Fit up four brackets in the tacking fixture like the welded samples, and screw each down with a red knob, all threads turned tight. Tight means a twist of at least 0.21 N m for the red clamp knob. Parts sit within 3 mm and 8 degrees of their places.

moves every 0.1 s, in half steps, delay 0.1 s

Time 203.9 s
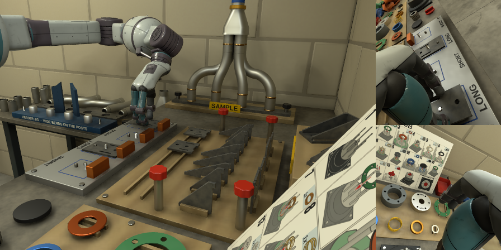C519 R412494305500600500571499429119t521486652i530630654m506630655e306489266 L467565453499600500531500595038t521470654i530415655m506409655e414504567

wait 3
L500502500
Lt501492498i500505498m500503499
Lt501500499i500497499m500500499
Lt500506500i500492500m500498500
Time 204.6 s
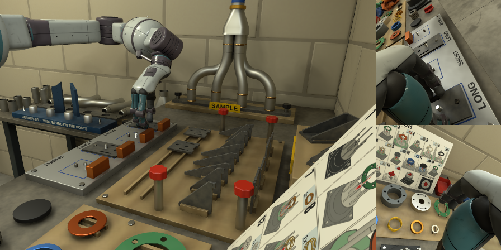C519 R412494305500600500571499429119t521486652i530630654m506630655e306489266 L467567453499600500531500595038t521471654i530415655m506409655e414504567

Lt500507500i500491500
Lt500508500i500494500
L500500500
hold
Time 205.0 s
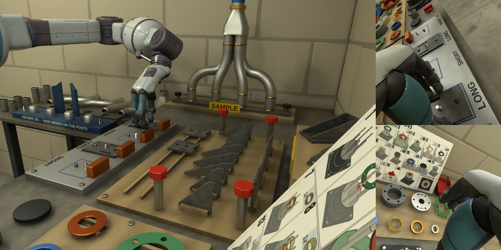C519 R412494305500600500571499429119t521486652i530630654m506630655e306489266 L467567453499600500531500595049t521477653i530407654m506407654e414504567

L500494500t500499500
L502470498
L508448488
L529452458
